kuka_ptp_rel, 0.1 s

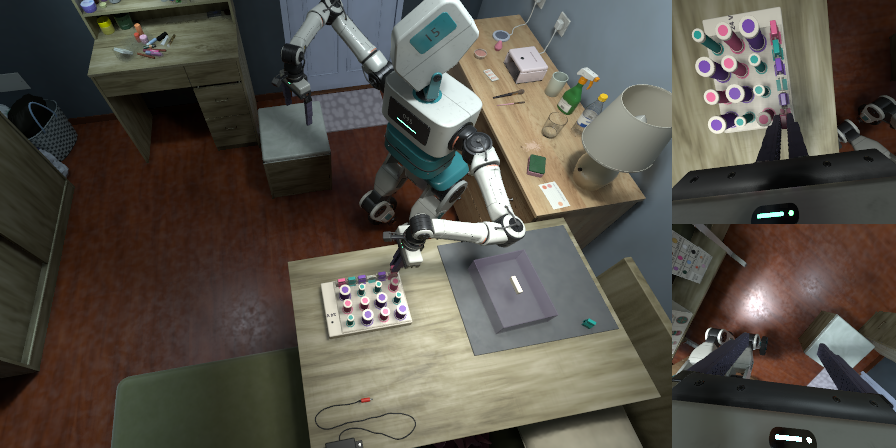R joints -15 124 29 107 -56 90 -150, 382 -355 251, 0 0 -100, 0 -100 0, 128. L joints 76 63 -60 101 -95 98 7, 490 341 135, 16 -8 -98, -47 -88 0, 11. Torso joints 303. Base. Camera 985 658 1375, -31 -40 -86, -78 62 -1

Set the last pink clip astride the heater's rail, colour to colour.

R: PTP_REL {A1 -0.07, A2 -0.01, A3 -0.02, A4 -0.08, A5 -0.02, A6 -0.02, A7 -0.07}
L: PTP_REL {A1 -0.17, A2 -0.24, A3 -0.18, A4 -0.19, A5 -0.25, A6 -0.25, A7 0.01}
L: GRIP(0.0)
